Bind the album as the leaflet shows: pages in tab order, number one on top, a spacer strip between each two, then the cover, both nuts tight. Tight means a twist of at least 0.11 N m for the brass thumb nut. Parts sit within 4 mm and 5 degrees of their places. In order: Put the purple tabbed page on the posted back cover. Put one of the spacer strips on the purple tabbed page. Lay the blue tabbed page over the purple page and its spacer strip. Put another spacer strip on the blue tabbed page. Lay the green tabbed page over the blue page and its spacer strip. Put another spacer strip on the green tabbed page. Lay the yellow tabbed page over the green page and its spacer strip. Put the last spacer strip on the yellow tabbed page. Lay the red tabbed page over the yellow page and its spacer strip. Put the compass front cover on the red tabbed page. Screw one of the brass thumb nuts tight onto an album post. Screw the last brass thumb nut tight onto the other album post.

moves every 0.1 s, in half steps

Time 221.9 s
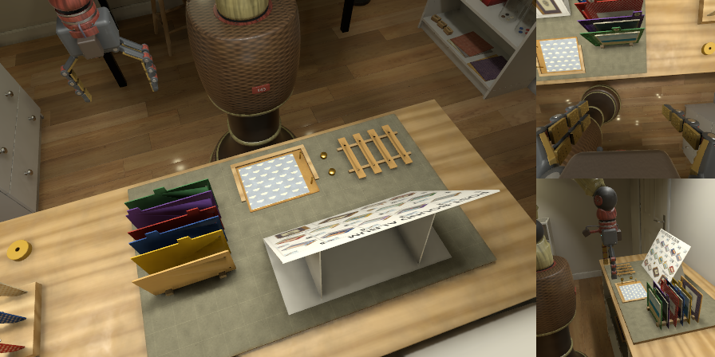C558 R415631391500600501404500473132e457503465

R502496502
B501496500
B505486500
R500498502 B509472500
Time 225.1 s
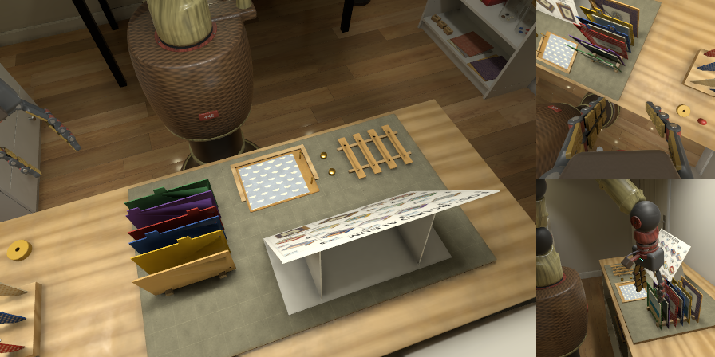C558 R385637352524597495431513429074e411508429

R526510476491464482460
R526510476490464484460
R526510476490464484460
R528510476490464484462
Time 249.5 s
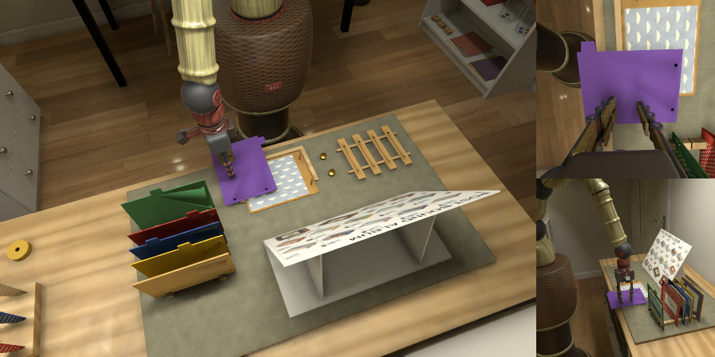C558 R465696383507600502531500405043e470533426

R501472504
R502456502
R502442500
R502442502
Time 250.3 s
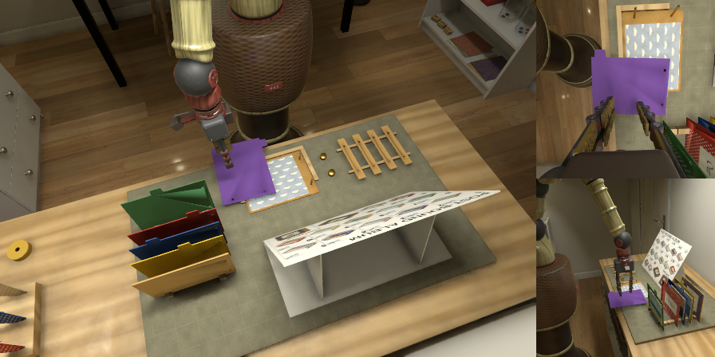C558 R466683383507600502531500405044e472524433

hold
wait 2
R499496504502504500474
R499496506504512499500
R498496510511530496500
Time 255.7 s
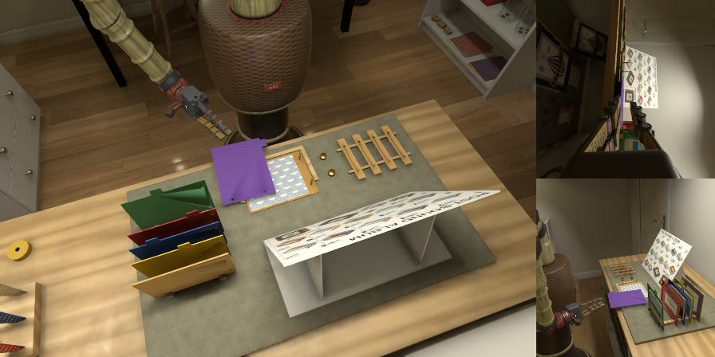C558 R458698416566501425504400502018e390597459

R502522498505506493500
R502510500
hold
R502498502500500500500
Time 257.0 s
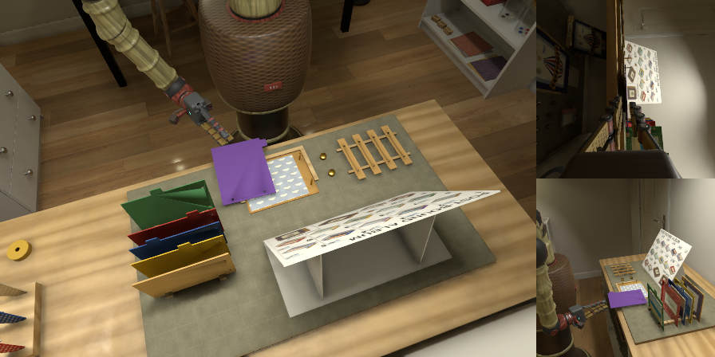C558 R459701412564500423500400500015e392601454

R509496483
R515496482e509508469
R519496481
R520496479
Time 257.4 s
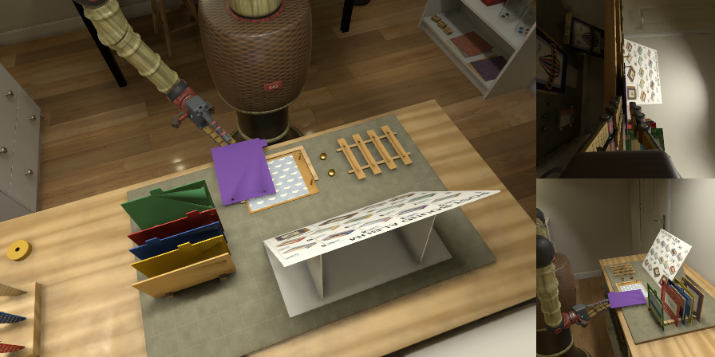C558 R462701408564500423500400500015e394601448

R515496484498500500500
R512496490
hold
hold
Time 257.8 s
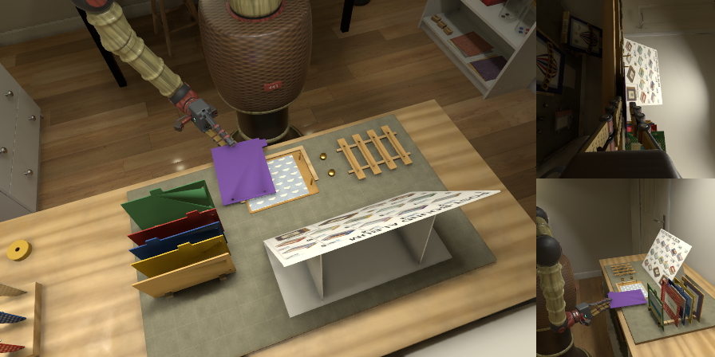C558 R464701406564499423499400501015e397602444

hold
R502498500
R505498497
R507496493
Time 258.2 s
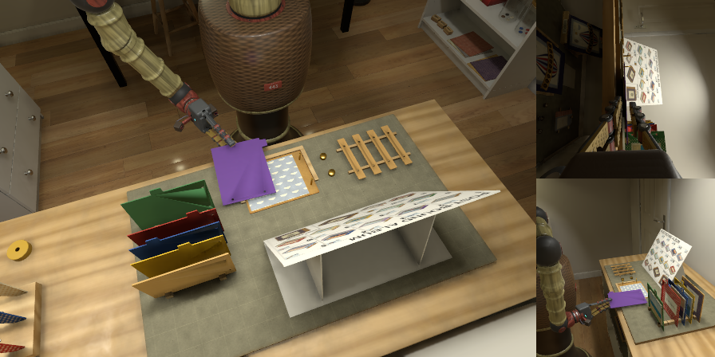C558 R464701405564499423499400501015e397602444

R507496493500502500500
R507496493
R509496495
R509496493
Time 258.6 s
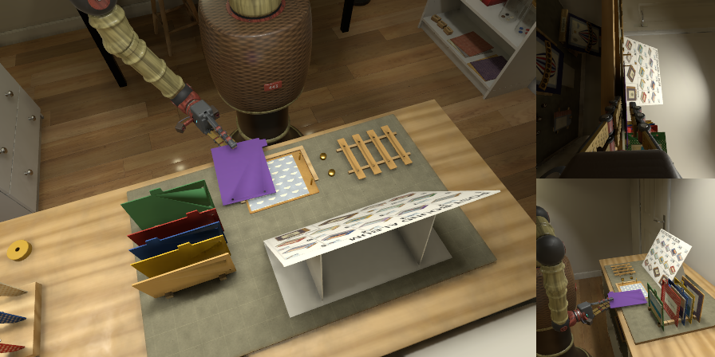C558 R465701403563499423499400501015e399602442

R507496493
R505498495
hold
hold
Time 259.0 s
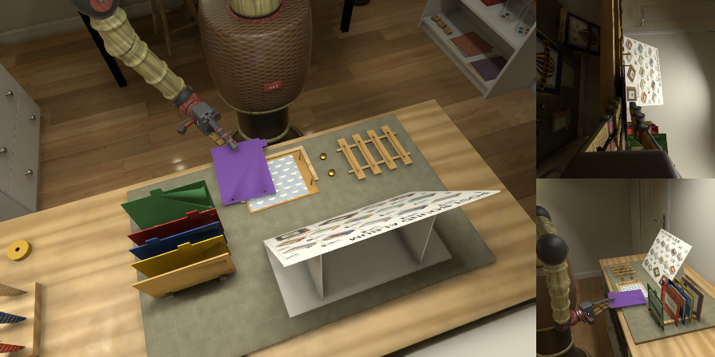C558 R466701402563499423499400501015e400602440

R502496502
hold
hold
hold
R502496502500500500485
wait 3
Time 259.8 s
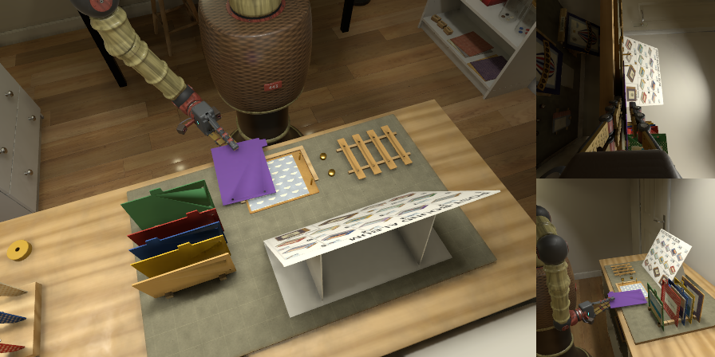C558 R467701402563499423499400501013e400602440

hold
hold
hold
hold
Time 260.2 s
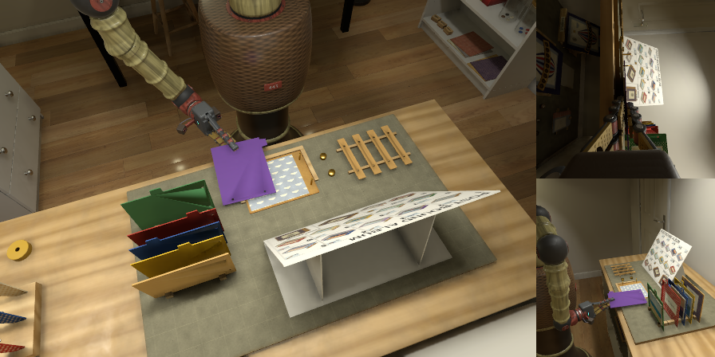C558 R467701402563499423499400501004e400602440

hold
hold
hold
hold
R501488504
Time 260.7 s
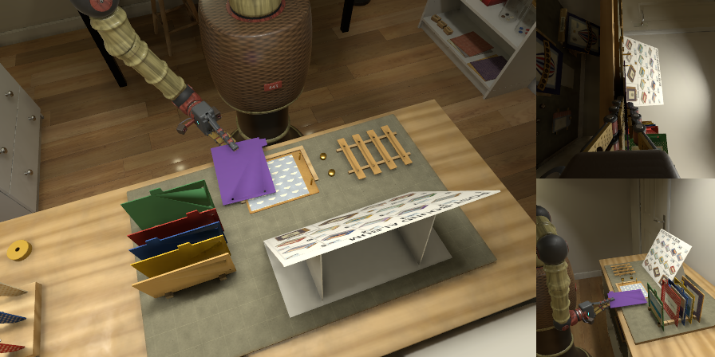C558 R467701402563499423499400501004e400602440

R503474505
R503450505497498504500
R503432505493496507500
R504434503486494514500
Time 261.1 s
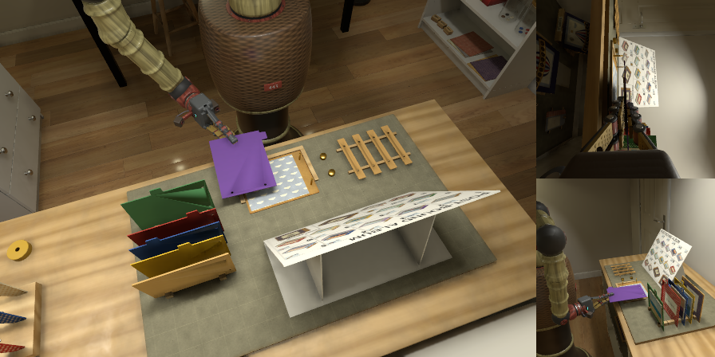C558 R467691403564500423503400503003e401593440

R504452501476492522500
R502466498473492528500
R500472500471492530500
R502472502471490530500
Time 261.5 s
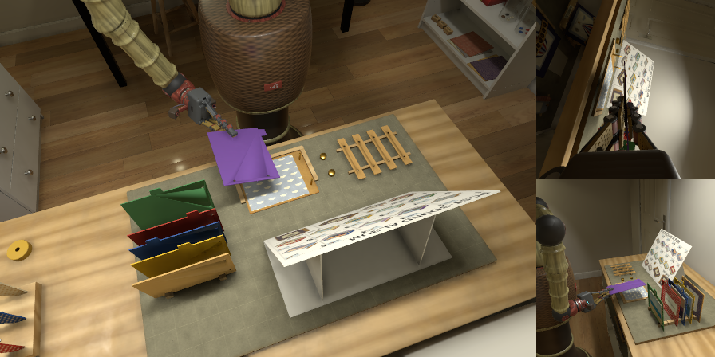C558 R467685402568499427521405522003e402585440

R502472502471490530500
R502472500471490528500
R502474500471490528500
R502474500469490527500
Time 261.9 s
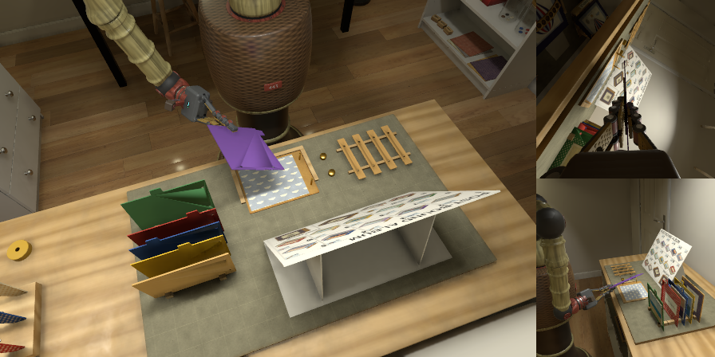C558 R468680402574499432537417542003e404579440

R500474500469490527500
R502474500469490527500
R502472500469490527500
R502474498467490525500
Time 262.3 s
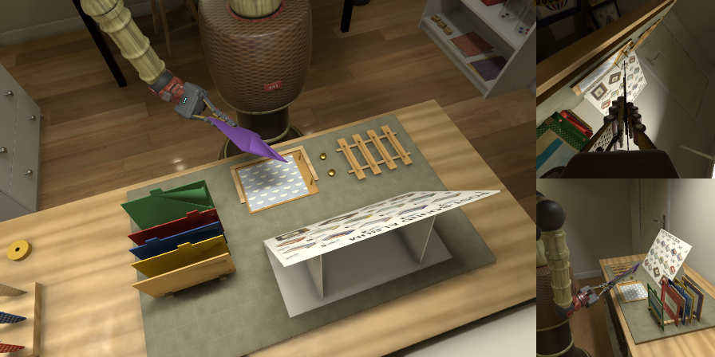C558 R468675402578499438547436560003e406573440

R502476498467490525500
R503482492467490525500
R506484489467492525500
R507490485468490523500
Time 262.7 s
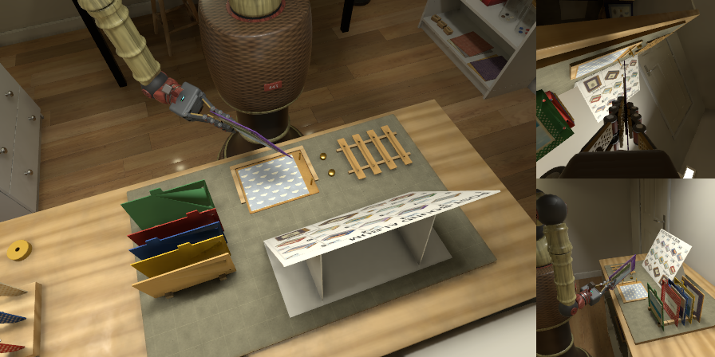C558 R468672400582499443552460575003e409569438

R507492481468490523500
R508494479468490523500
R507494481468492523500
R507494481466492523500
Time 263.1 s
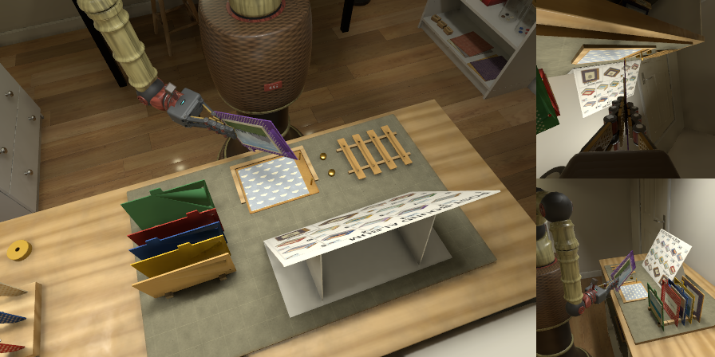C558 R470672395586501449551486585003e413568435

R507492481466490523500
R508492479466490523500
R507494481466490521500
R507494481464490520500
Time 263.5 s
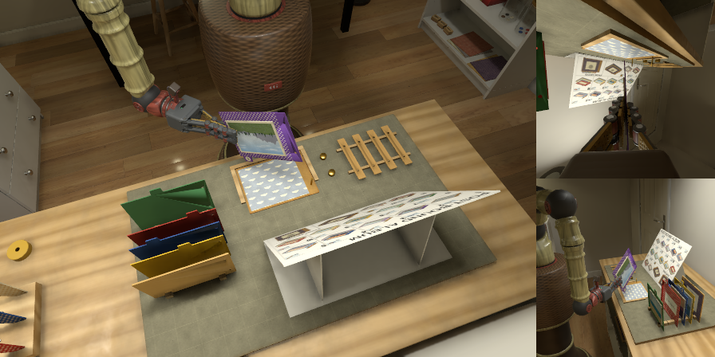C558 R471671391589502455545514588003e417566431

R507492481464488520500
R508492479464490520500
R507494481464490518500
R509494481464490518500
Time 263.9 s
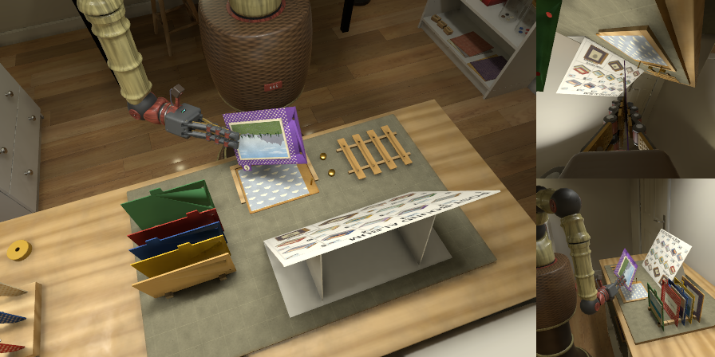C558 R472670387592504461535541584003e421565428

R507494481464488518500
R507494481464488518500
R507496481464490518500
R509496481465490516500
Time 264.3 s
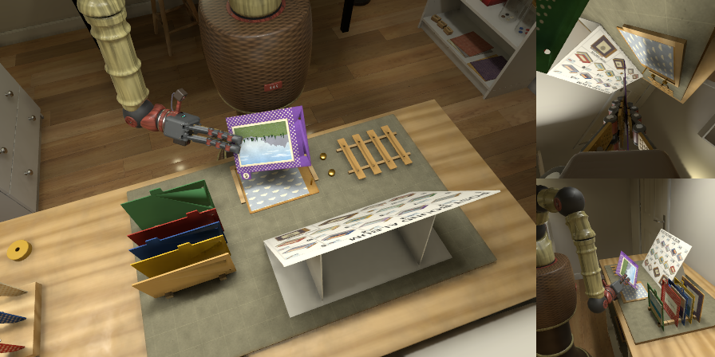C558 R474670382594507466522565573003e425565426

R509498481465488516500
R509500481465488516500
R509500481463488516500
R511500482463488514500
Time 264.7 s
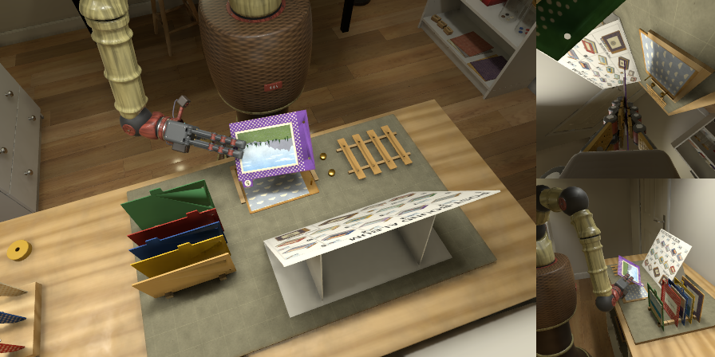C558 R475670378596509473508583556003e428565423

R509498481463488514500
R509500481463488514500
R509498481463486514500
R509500481463486512500
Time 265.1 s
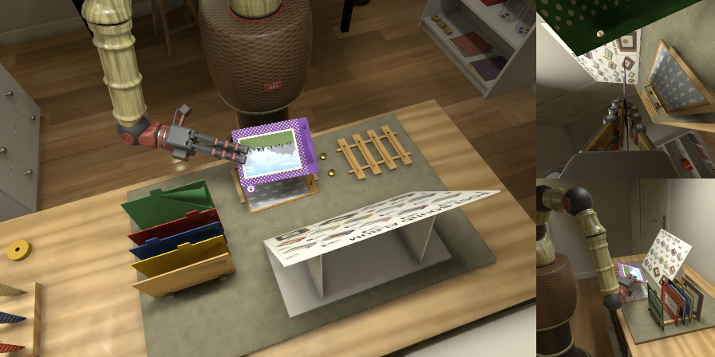C558 R477671374597512479495594533003e431566420

R509500481463486512500
R509502483462488512500
R508504487463488512500
R505510493466488510500
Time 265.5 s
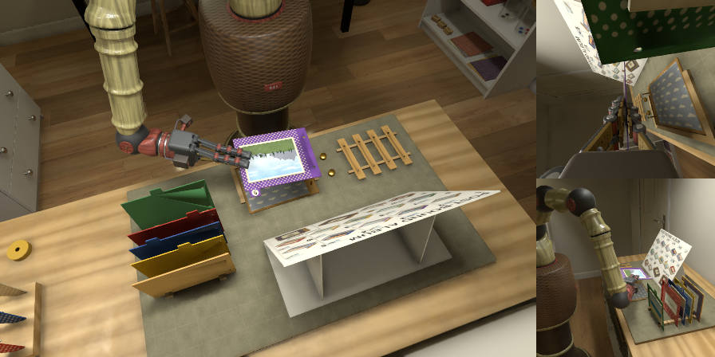C558 R479672370598515484486599507003e434567418

R504518499470488509500
R502526502481492505500
R502532502491496503500
R500532502
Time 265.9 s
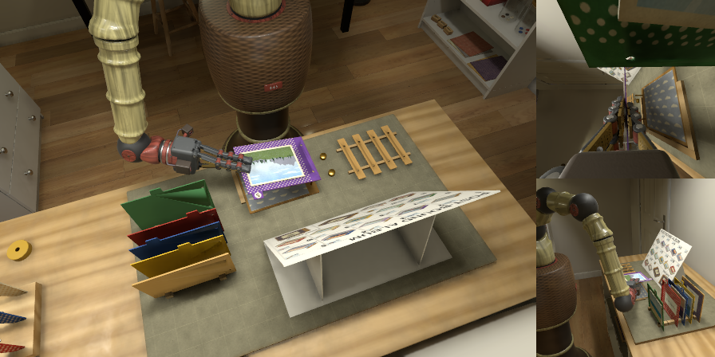C558 R479678370598517488483598495003e434571416

R502530502
R502522502
R501512504
R501502504
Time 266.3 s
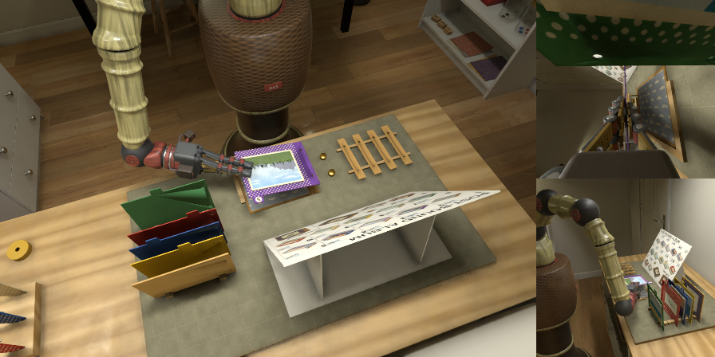C558 R479683370598517487483598495003e434576415

hold
hold
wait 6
R502498500
R500502500
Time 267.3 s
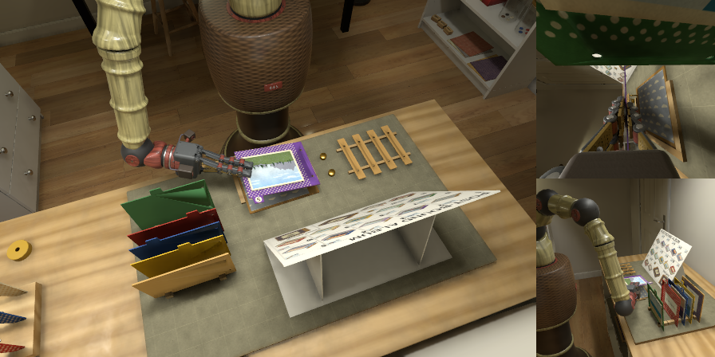C558 R479683370598517487482598495003e434576415

R500506500498498498500
R500506500
R500506500
R500502500
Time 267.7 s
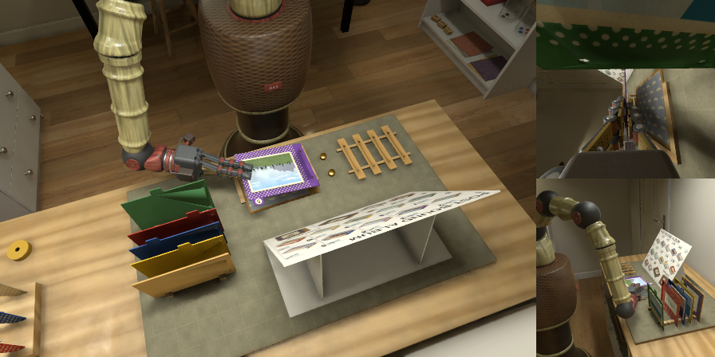C558 R478685369598516488484598494003e433579414

hold
hold
R502498502
R502502502
R502506502
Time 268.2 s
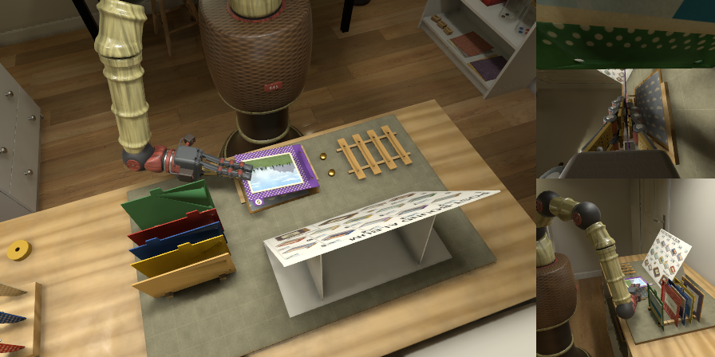C558 R478686369598516488483598494003e433579414

R502508502
R502508502
R502508502
R502508502
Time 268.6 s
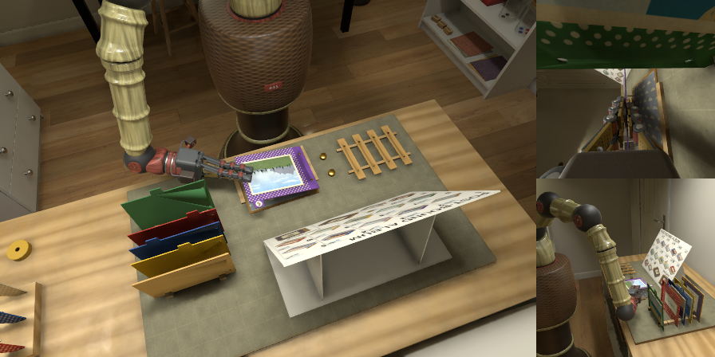C558 R478688369598516488483598494003e433582414

R501508504
R501508504
R502510502
R502508502
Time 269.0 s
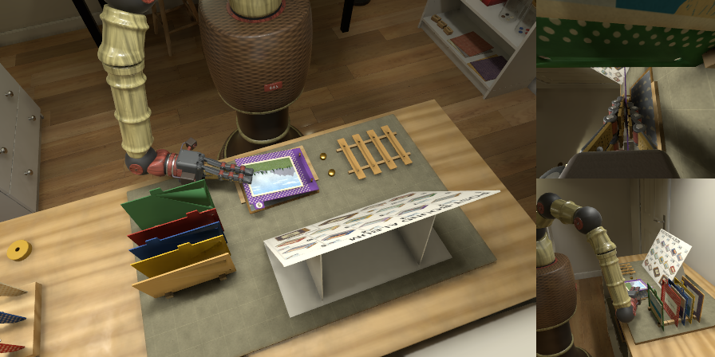C558 R478691369598516488483598494003e433584413

R502508502
R502508502
R502508502
R502508502
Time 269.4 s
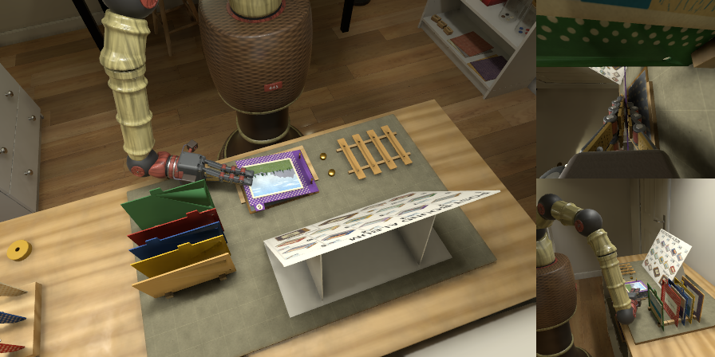C558 R478693369598516488483598494003e432586413

hold
hold
hold
R502496502500500500514
hold
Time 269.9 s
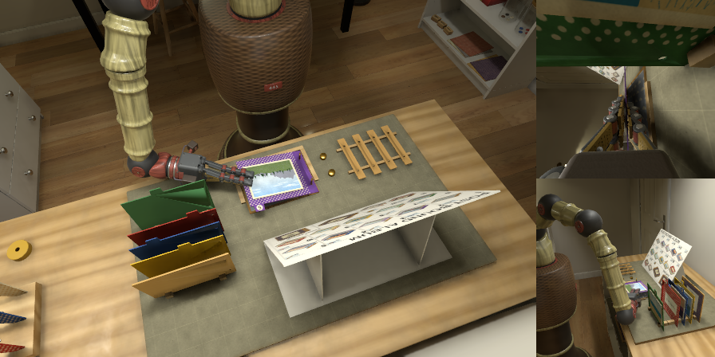C558 R478694369598516488483598494003e432587413

hold
hold
hold
hold
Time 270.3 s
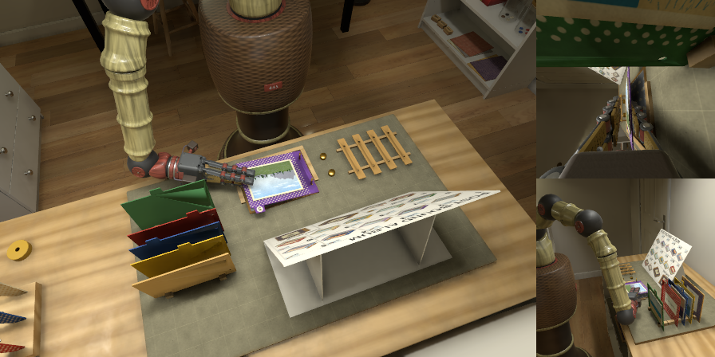C558 R478694369598516488484598494020e432587413

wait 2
R498496502
R490496498
R477496494
R465496490
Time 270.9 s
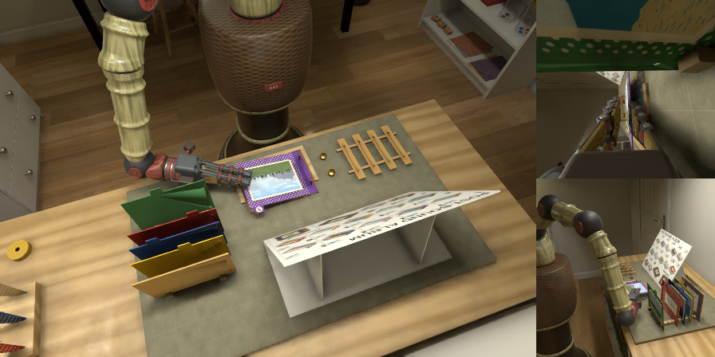C558 R475693368598516488484598494020e431588413

R460496487500500502500
R464494488499498506500
R479486494499496516500
R497476504498494526500
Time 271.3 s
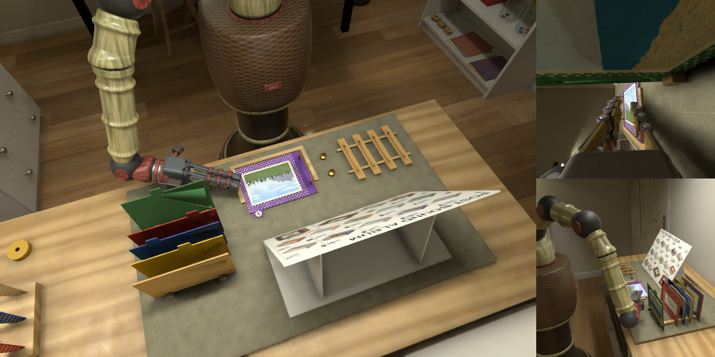C558 R469692366597522490477597494020e429587414

R514470513498494534500
R522468516498492538500
R524468516497490540500
R526470514497490540514
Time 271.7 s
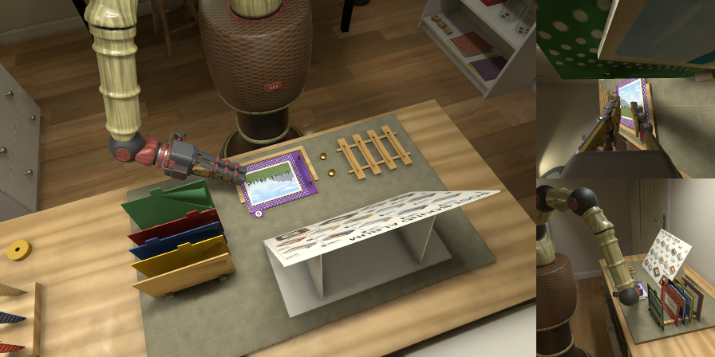C558 R473687369588546494453588490020e436567417

R534476516499490540500
R546486516499492540500
R558494518499492540500
R562498517497490540500
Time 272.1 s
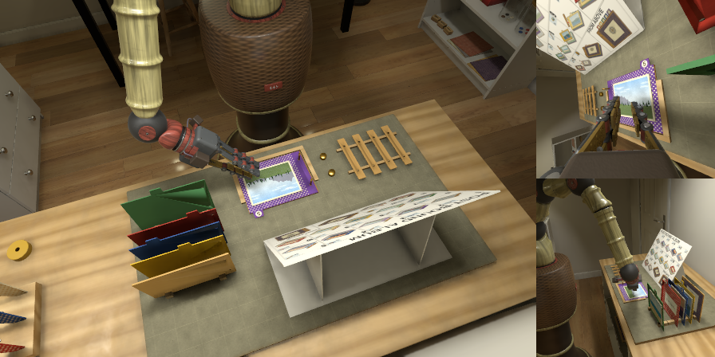C558 R483685372573569498432572486024e451549420

R564498517497490540500
R564500519497490540500
R564498517497492540500
R562498517497492540500
